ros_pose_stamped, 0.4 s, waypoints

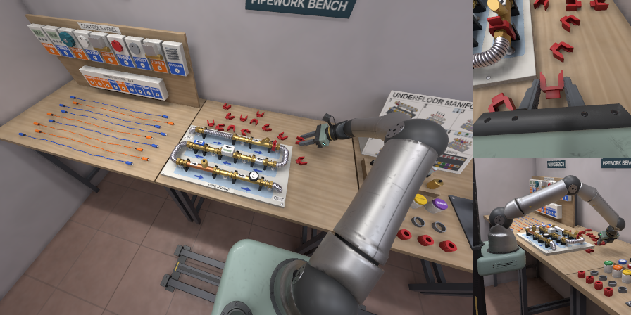R 664 17 45, 7 76 -65, 100 -10 0, 39. Base. Camera 3 170 708, 57 16 -81, 27 -96 0
pose: {position: {x: 0.6640, y: 0.0167, z: 0.0445}, orientation: {x: -0.673, y: -0.611, z: -0.309, w: 0.280}}
gripper: {position: 0.0386}
base: {forward: 0.0000, left: 0.0000, turn_left: 0.000}

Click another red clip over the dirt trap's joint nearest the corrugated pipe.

pose: {position: {x: 0.6411, y: 0.0911, z: 0.1215}, orientation: {x: -0.718, y: -0.669, z: -0.147, w: 0.126}}
gripper: {position: 0.0286}
